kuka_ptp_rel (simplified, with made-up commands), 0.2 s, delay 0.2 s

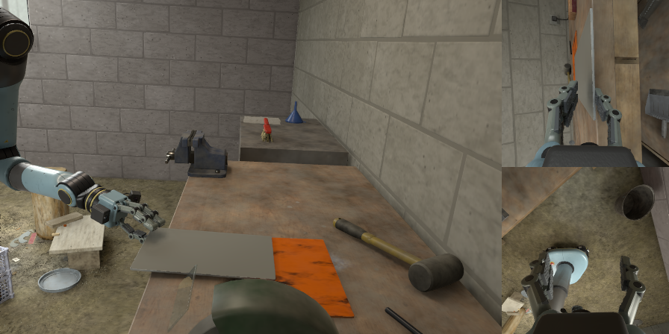R joints 30 0 86 0 -115 0, 513 -241 1, -2 0 -100, 0 -100 0, 104. L joints -21 1 116 -14 -18 -73, 465 260 25, 97 7 -23, -23 -5 -97, 28. Torso joints 482. Camera 1018 -345 433, -45 84 -30, 87 49 5

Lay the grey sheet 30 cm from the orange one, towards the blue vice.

L: PTP_REL {A1 0.13, A2 0.34, A3 0.92, A4 -0.04, A5 0.52, A6 1.35}
L: GRIP(0.0)
